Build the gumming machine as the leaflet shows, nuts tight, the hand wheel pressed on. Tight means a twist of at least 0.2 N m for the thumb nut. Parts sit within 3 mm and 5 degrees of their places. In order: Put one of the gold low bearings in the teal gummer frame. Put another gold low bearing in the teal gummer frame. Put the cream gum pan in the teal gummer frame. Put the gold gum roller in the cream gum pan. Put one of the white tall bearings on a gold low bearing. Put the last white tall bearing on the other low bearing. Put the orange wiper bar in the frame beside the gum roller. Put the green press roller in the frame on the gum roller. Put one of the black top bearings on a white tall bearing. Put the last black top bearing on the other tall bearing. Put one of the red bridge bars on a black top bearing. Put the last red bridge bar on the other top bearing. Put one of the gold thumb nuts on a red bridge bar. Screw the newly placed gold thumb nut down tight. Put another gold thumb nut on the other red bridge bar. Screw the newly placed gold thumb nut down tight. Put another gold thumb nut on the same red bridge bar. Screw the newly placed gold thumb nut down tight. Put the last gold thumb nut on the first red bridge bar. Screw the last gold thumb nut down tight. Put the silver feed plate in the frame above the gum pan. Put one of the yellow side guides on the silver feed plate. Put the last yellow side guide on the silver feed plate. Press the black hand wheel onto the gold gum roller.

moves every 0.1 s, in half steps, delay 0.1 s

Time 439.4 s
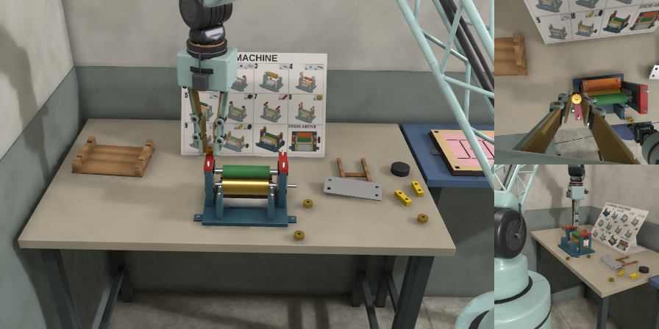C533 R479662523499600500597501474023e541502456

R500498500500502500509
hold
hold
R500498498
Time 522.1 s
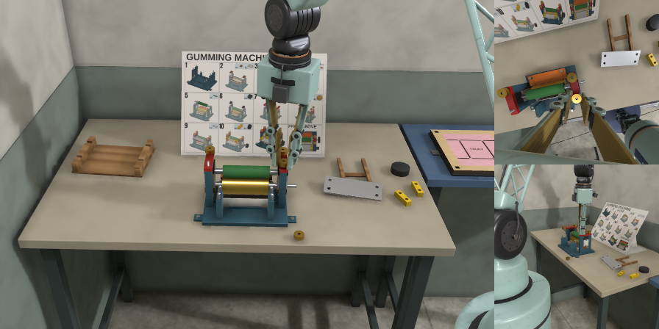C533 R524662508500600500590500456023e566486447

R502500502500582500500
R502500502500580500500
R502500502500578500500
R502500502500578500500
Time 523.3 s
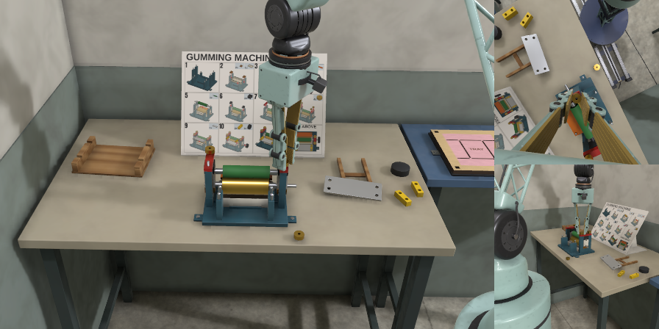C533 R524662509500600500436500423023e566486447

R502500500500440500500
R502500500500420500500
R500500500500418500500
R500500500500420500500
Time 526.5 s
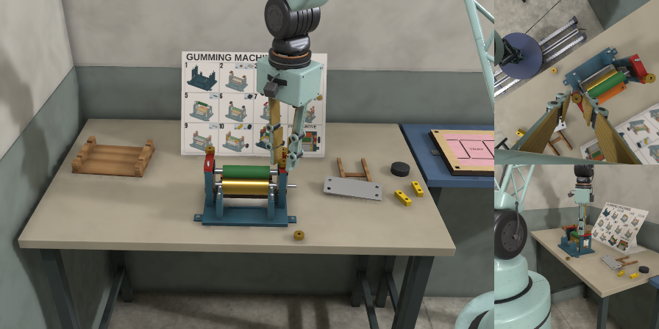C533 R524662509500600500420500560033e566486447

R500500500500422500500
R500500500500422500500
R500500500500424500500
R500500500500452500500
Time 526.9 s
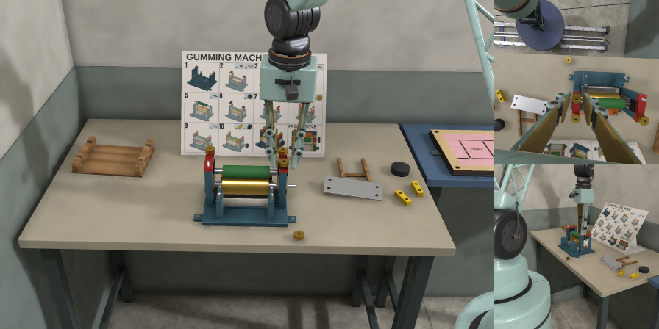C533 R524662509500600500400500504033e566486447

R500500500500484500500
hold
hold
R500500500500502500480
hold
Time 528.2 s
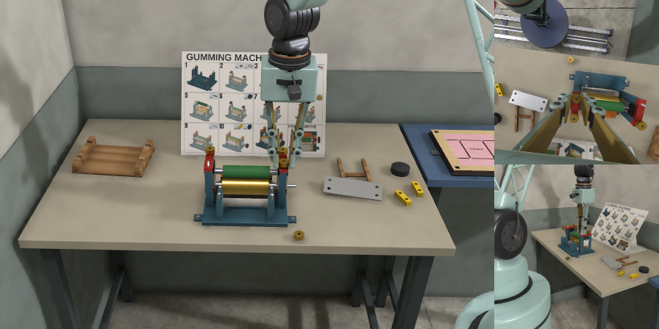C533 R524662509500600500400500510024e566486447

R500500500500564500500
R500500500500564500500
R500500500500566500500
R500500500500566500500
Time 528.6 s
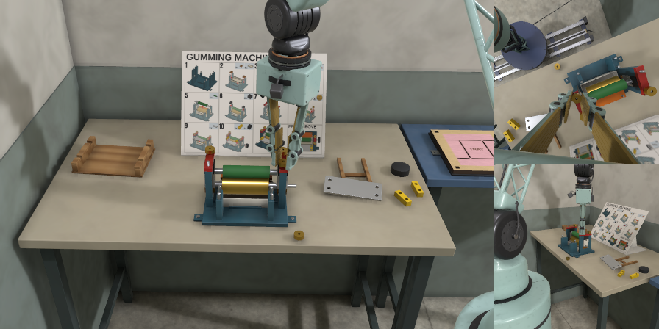C533 R524662509500600500418500557024e566486447

R500500500500566500500
R500500500500566500500
R500500500500564500500
R500500500500564500500
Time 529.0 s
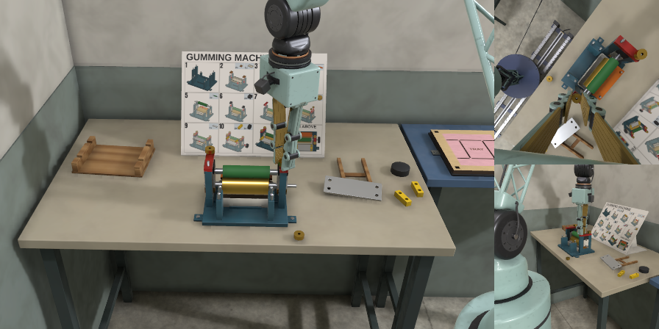C533 R524662509500600500457500590024e566486447

R500500500500566500500
R500500500500566500500
R500500500500564500500
R500500500500564500500
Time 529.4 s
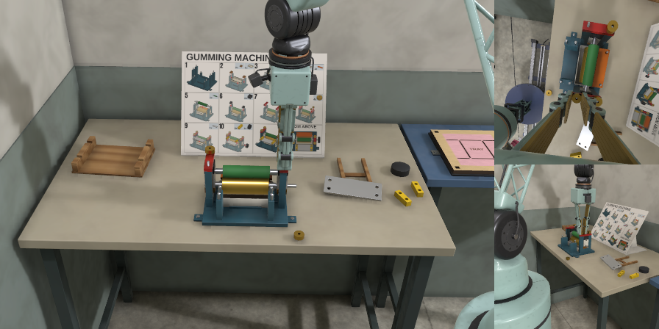C533 R524662508500600500506500600024e566486447

R500500500500566500500
R500500502500566500500
R500500502500566500500
R500500502500566500500
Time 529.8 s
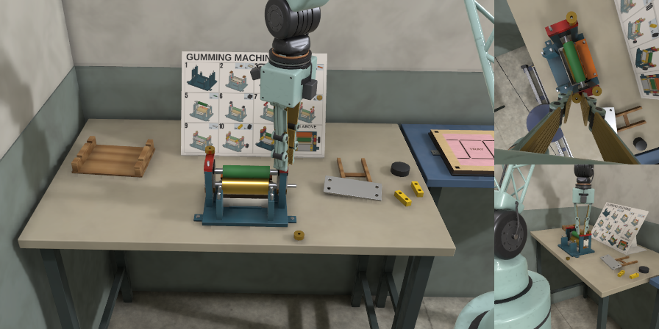C533 R524662508500600500554500584024e566486447

R500500502500564500500
R500500502500564500500
R500500502500556500500
R500500502500540500500
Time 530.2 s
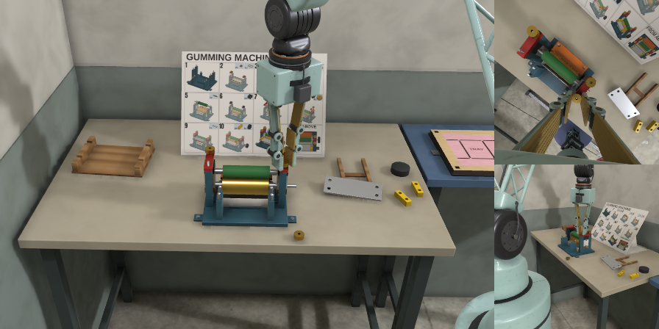C533 R524662508500600500588500548024e566486447

R500498502500526500500
R500498502500522500500
R500498502500522500500
R500500502500524500500
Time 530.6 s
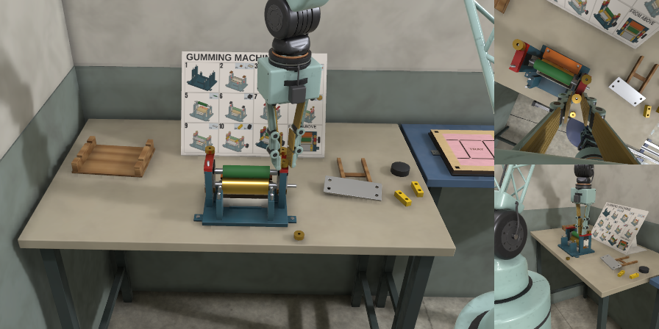C533 R524662508500600500596500529024e566486447

R500500502500524500500
R502500500500522500500
R502500500500522500500
R500498500500522500500
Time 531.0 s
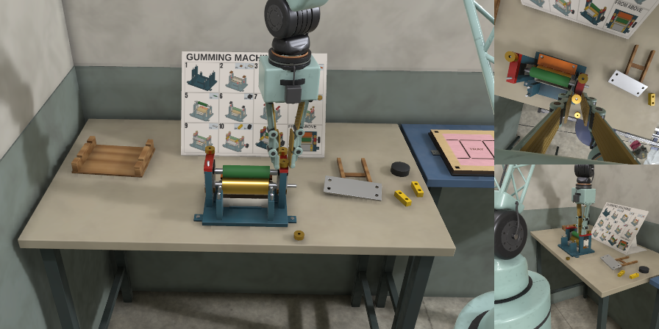C533 R524662509500600499599500512023e566486447

R500498500500522498500
R500498500500522498500
R500498498500530500500
R500498498500548502500
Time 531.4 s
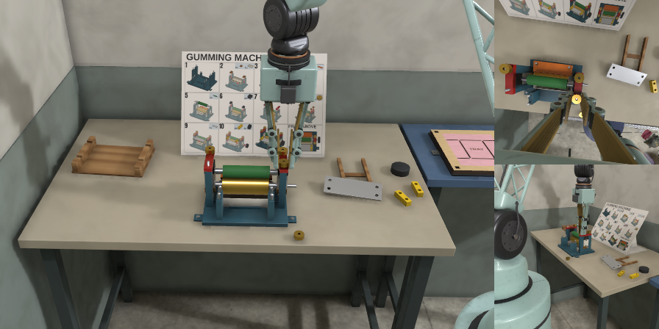C533 R524662509501600500600499494022e565486447

R500498500500554500500
R500500500500490500500
hold
R500500500500486500500
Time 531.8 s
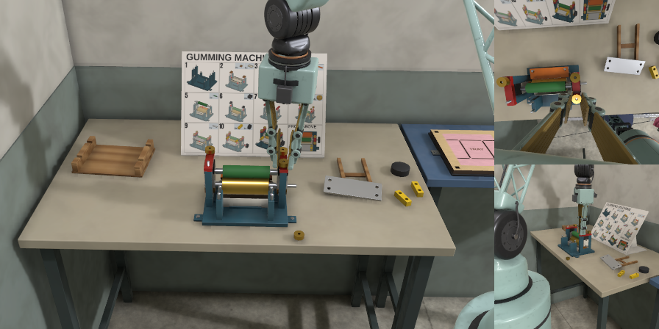C533 R524662509500600500598500483022e566486447

hold
hold
R500498500500520500500
R500498500500542500500
R500496500500552500500
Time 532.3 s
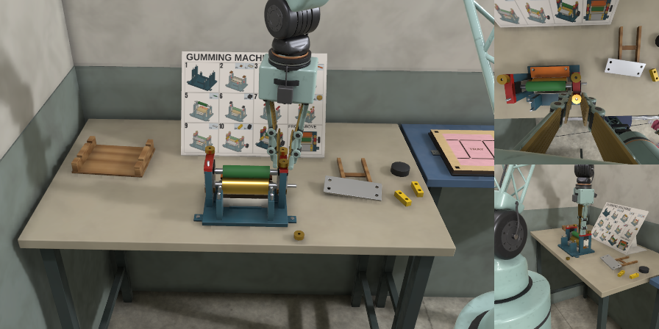C533 R524662509500600500598500478022e566486447

R500496500500554500500
R500496500500554500500
R500496500500552500500
R500496500500534500500
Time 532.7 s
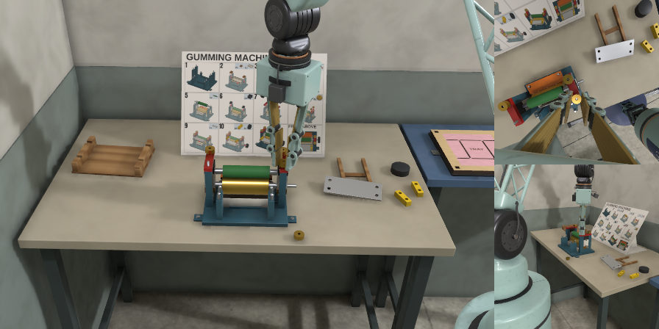C533 R524663509500600500582500443023e566486447

hold
hold
R500496500500502500510
R500496500500502500509
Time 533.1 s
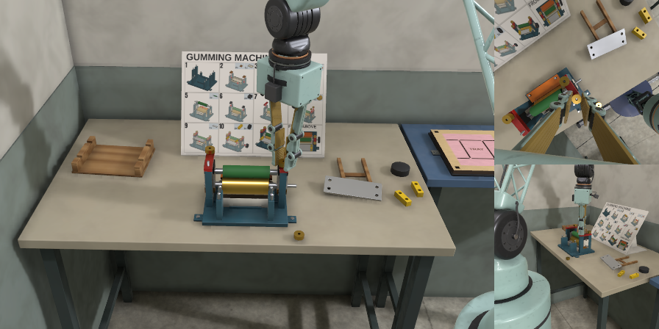C533 R524663509500600500574500432023e566486447

hold
hold
R500498500500500500505
R500494500500492500500
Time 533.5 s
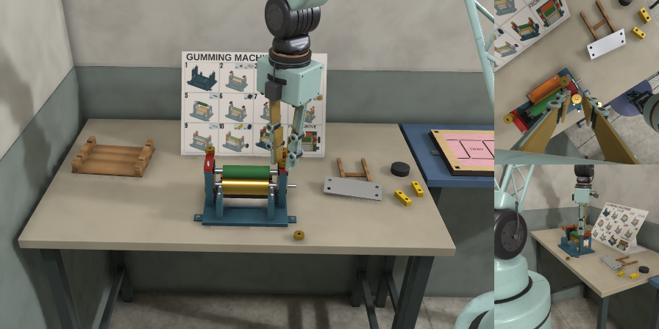C533 R524662509500600500573500432032e566486447

R500484500500482500500
R500478502500460500500
R499476510500438500500
R500480524500428500500
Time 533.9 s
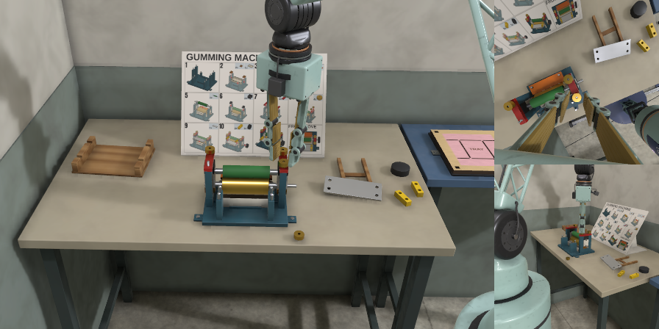C533 R524658509500600500587500451038e567485445

R501486538500426500500
R502496544500426500500
R500504542500424500500
R501508538502426500500
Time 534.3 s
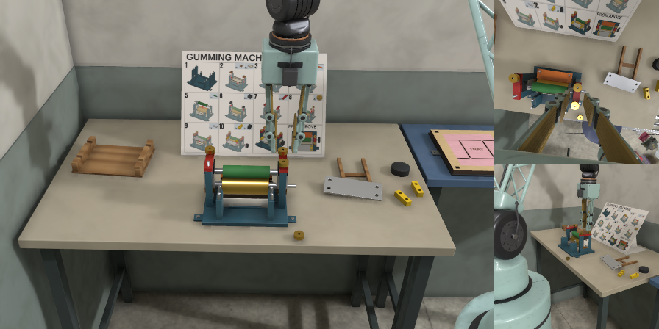C533 R524656517500600499600500506038e568486448

R500510526502428500500
R501512512502434500500
R500516504502456500500
R500518500502478500500
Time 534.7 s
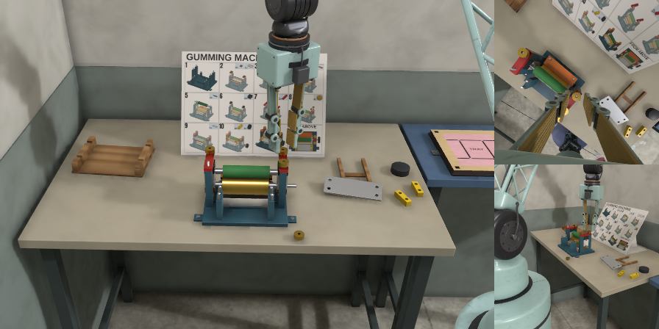C533 R524658522500600499583501555038e567489452

R500518500502492500500
R500516500500498500475
hold
R500502500
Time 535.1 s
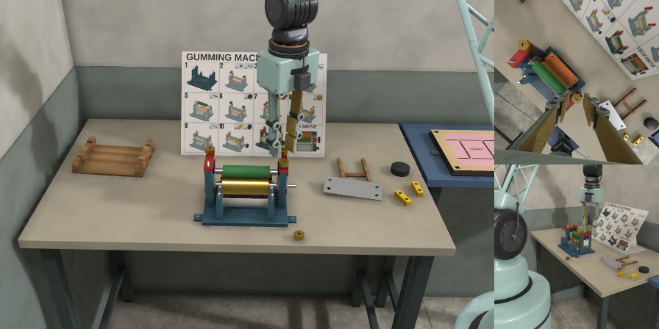C533 R524662522500600499580500561031e566490454

hold
hold
hold
R500498500502510500500
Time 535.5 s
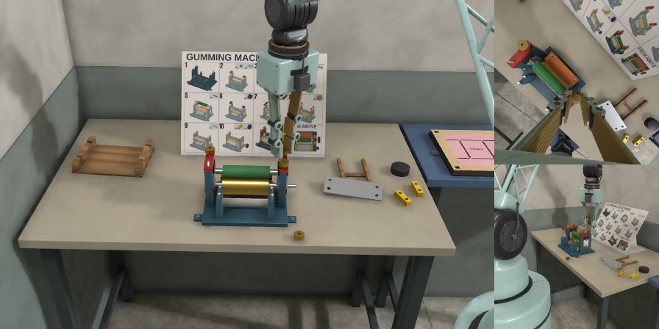C533 R524662522500600499580500561023e566490455

R500498500502538500500
R500498500500564500500
R502498500498572500500
R502496500498572500500
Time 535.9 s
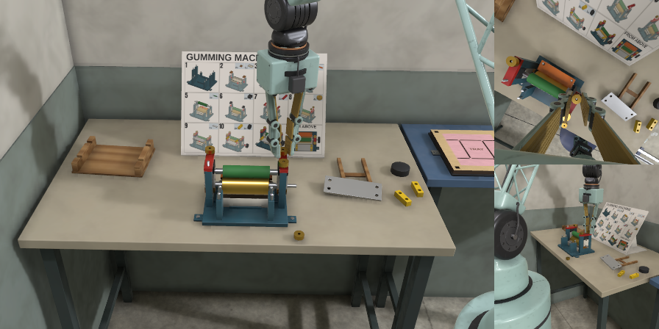C533 R524663522500600500595500531022e566490454

R500496500500572500500
R500496500500574500500
R500496500500576500500
R500496500500576500500
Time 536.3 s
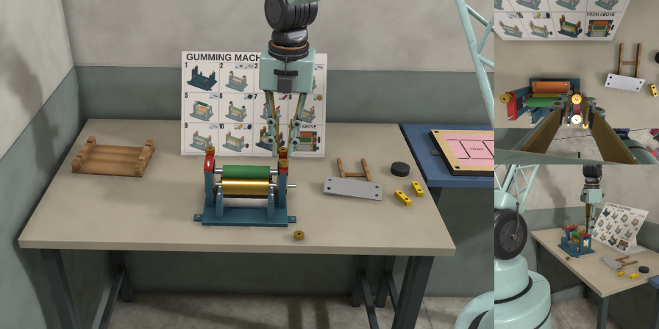C533 R524663522500600500597500478023e566490455

R500498500500576500500
R500498500500566500500
R500498500500536500500
hold
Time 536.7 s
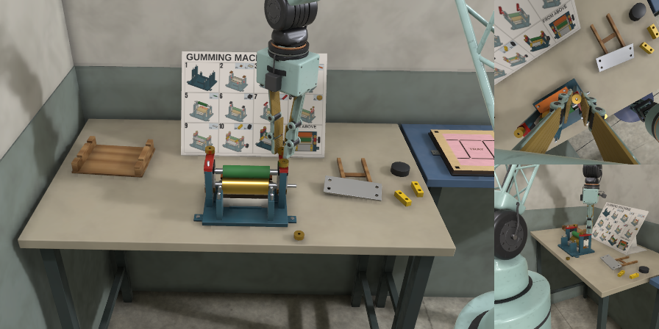C533 R524663522500600500574500433022e565490455

R500496500
hold
hold
hold
R500494500
hold
R500492500
hold
hold
R500500500500500500500
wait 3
R500500500500500500511
hold
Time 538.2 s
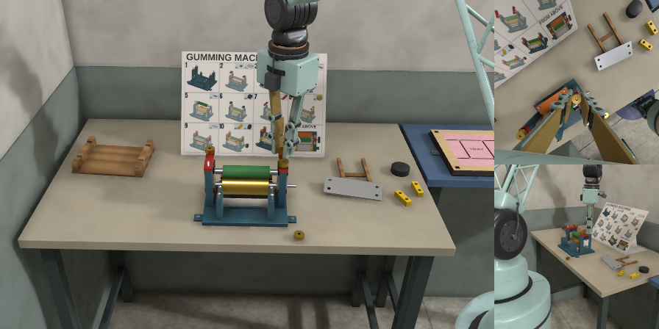C533 R524663522500600500573500432022e565490455

hold
hold
hold
hold
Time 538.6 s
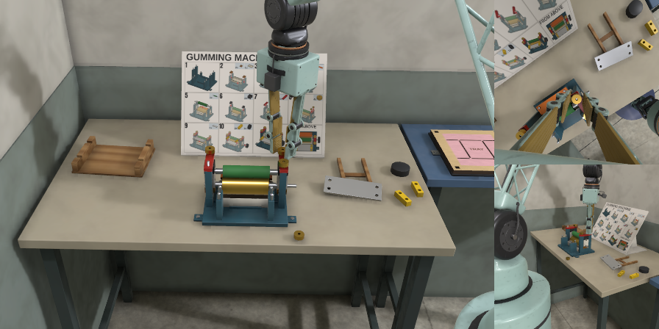C533 R524663522500600500573500432033e565490455

R500498500
R500488500
R500476500
R502466498500496500500
R502462494500490500500
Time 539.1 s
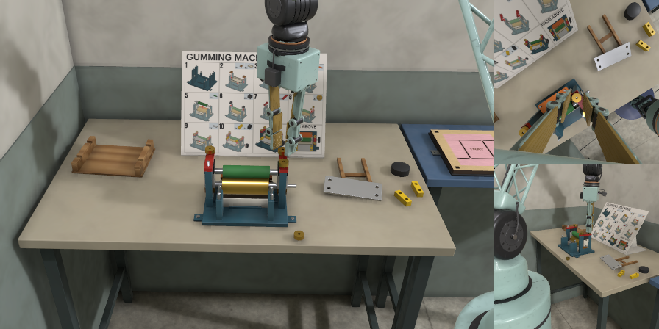C533 R524659522500600500573500432033e566489453

R503472486500476500500
R504488474500460500500
R507500466500446500500
R510500459500434500500
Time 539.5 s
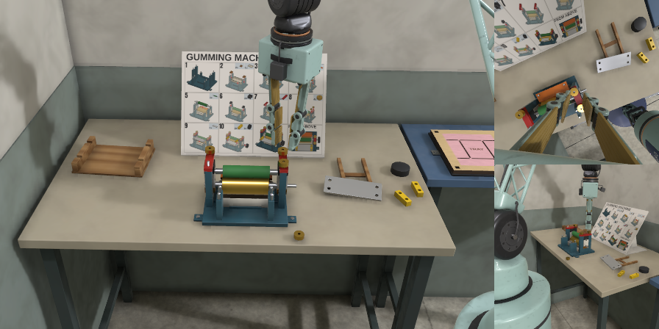C533 R525654518500600500587501451033e569486448

R510500457500430498500
R510500455498428498503
R508500456498428500500
R510500457498428500500
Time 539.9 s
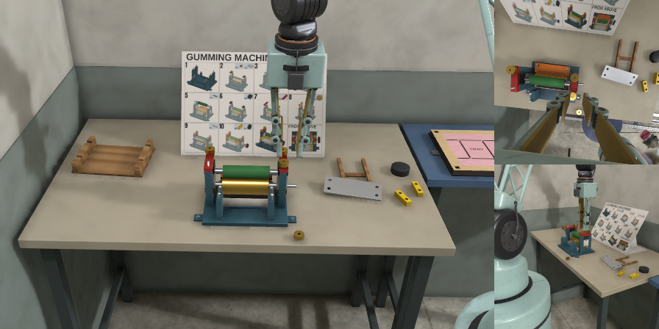C533 R527654508500600501600500504033e570482442

R510500455498430498500
R510500457498430498500
R510498457498428500500
R510502455498428500500
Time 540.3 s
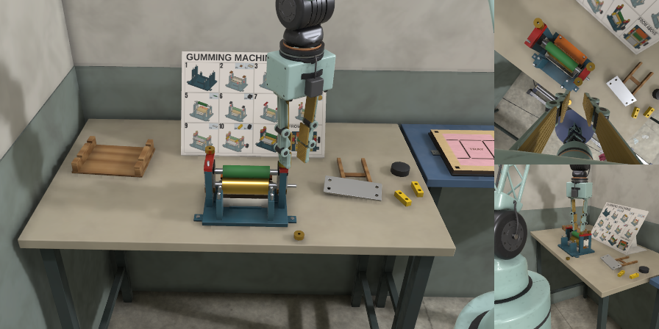C533 R529654498500600501583499556036e572479436

R510506455498428500500
R508516456498428500503
R510540457498430498500
R508564458498432498500
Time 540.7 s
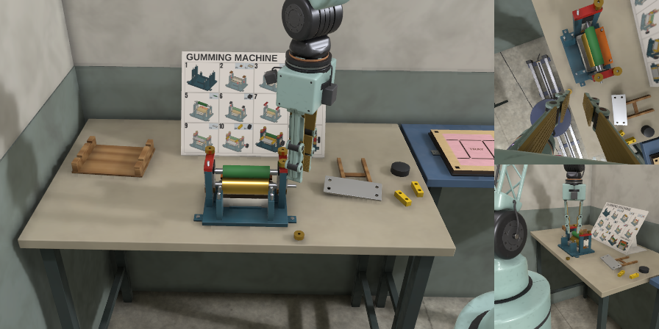C533 R531657489500600501540499592036e573477432

R507584464498442500500
R506592472498454500500
R506584482498472500500
R503568490500486502500
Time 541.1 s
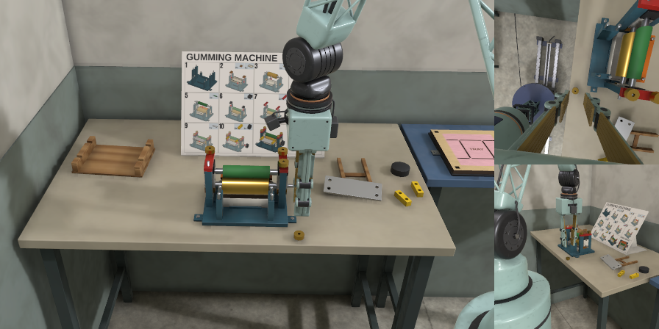C533 R533676481501600500500500600039e564483440

R502540496
R500518500
R500504500
hold
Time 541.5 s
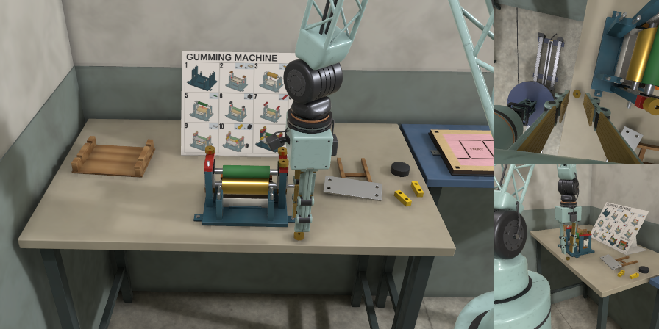C533 R533684481500600500496500600039e559489447

hold
R500500500
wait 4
R500504500
hold
hold
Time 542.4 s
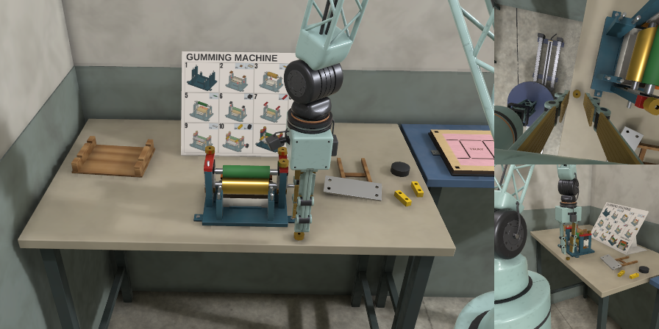C533 R533684481500600500496500600039e559489448

hold
hold
R500500500500496500500
R500500500500488500500
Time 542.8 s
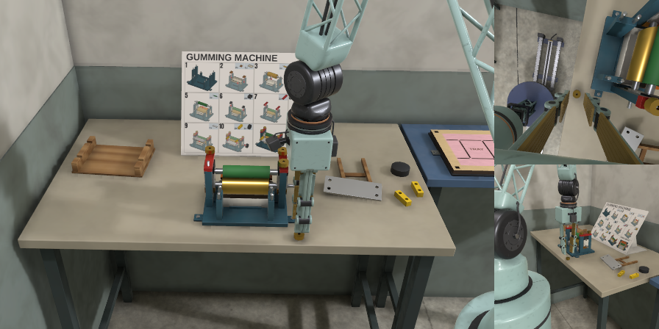C533 R533684481500600500496500600039e558489448

R500500500500472500500
R498500500500456498500
R498500500500440498500
R498500502500430500500
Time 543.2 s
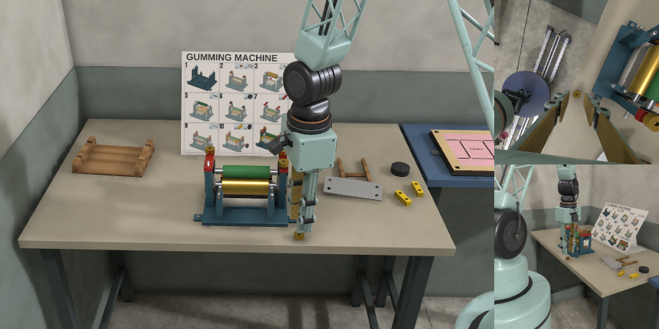C533 R533684481500600500470500595039e558489448

R500500502500434500500
R500502500500446500500
R500506500500464500500
R500514500500482500500
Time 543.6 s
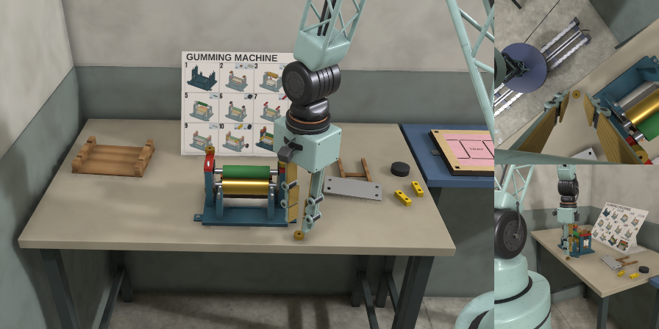C533 R533685481500600500431500572039e558489448

R500532500500494500500
R500546500500498500500
R500542500
R500526500500500500476
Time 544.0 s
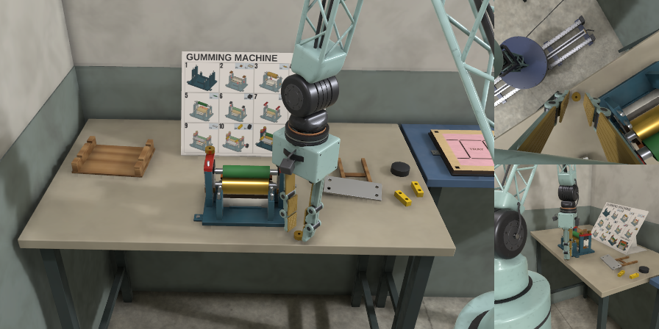C533 R533693481501600500426501568039e554494453

R500510500
hold
hold
hold
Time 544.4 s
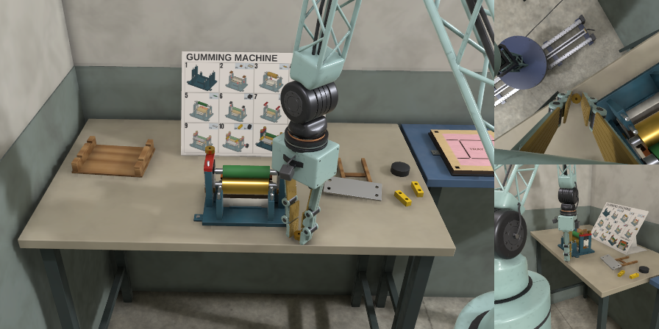C533 R533695481500600500427500568024e552497456

hold
hold
R500496500
R500488500
R500468500
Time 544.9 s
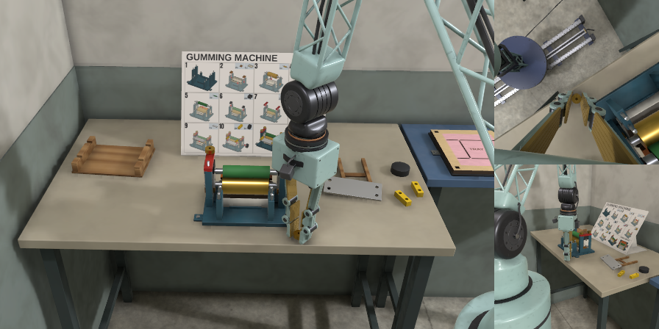C533 R533694481500600500427500568023e552496455

R498446502
R487422507500492500500
R473410514500482500500
R450402526498466500500
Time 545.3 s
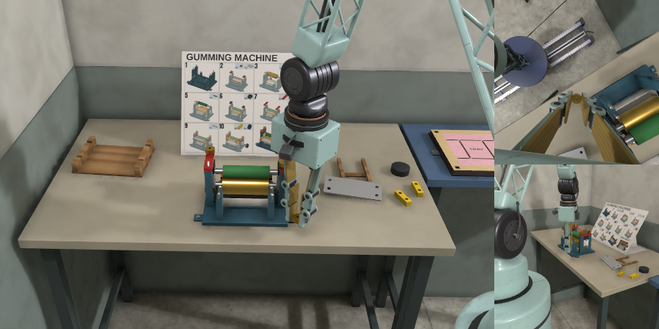C533 R531680482500600501424500565023e558489447

R426402540498452500500
R407408550498440498500
R397420556500434500500
R393442555500430502500
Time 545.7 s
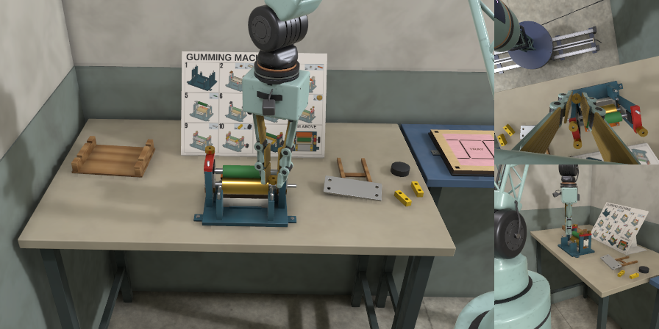C533 R514659491502600500405502531023e562482436

R393464555500430504500
R395484555502432504500
R401496554502434504500
R416502545501446506500
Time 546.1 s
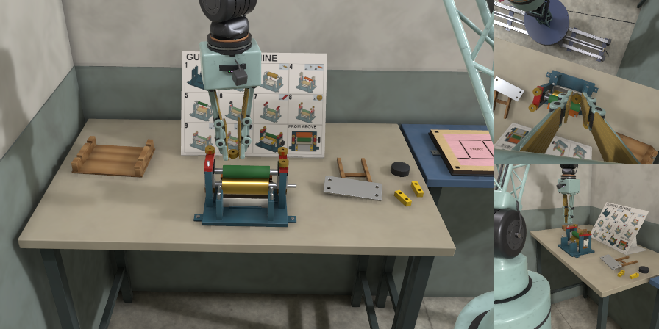C533 R491651503502600499402502478023e553487439

R435506535501460506500
R462508521502474504500
R481516508502488504500
R494522503502496504500
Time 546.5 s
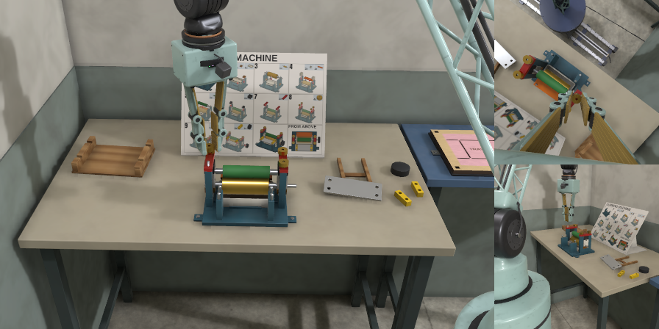C533 R480653509501600499412501453023e544494445

R498524500502498502500
R500518500
R500510500
R500506500
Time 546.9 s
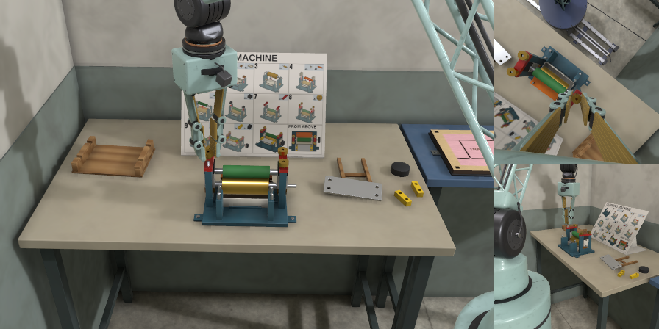C533 R479657509500600500412500452023e543495446

hold
hold
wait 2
R500502500
R500508500
